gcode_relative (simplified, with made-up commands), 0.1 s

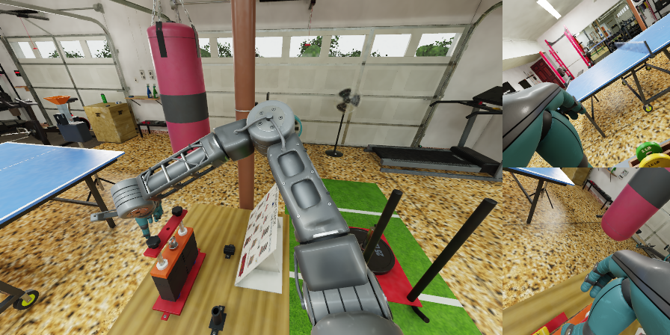R 526 -489 334, 1 0 -100, 41 -91 0, 51, tips 25 16 124, 24 82 125, 7 82 125, -10 40 66. L 500 341 367, 39 -1 -92, -92 0 -39, 96, tips 15 12 123, 21 -106 124, 4 -106 125, -13 -107 122. Base. Head -85 30. Camera 168 -90 802, 7 -86 -50, -100 -9 0

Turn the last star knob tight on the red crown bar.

T1 G91 G1 X-5.1 Y1.4 Z0.0 A0.0 B0.0 C0.0 S50.7
T1 M100 (thumb) -3.3 -1.0 -0.1
M100 (base) 0.1 0.0 0.0
